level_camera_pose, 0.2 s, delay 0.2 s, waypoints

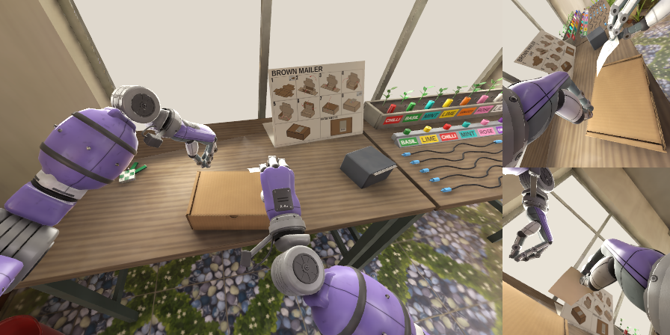R 35 336 327, -7 43 90, -9 -90 42, 0, tips 15 40 123, 21 51 125, 4 51 125, -12 48 121. L -125 378 397, 0 100 0, -85 0 -52, 0, tips 14 -38 124, 21 -48 125, 4 -49 125, -12 -51 122. Base. Head -1 45. Camera 531, 0 71 71, 100 0 0
R509584332493543590491410542000t500500500i500500500m500500500r500500500 L469594349500600500415500448000t500500500i500500500m500500500r500500500 B500500500 E500500

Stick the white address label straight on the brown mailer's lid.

R509584331t501511496i499491497m501495497r500498500 L469594349500600500415500447000t500497499i499500500r500499500 B496544492 E503500
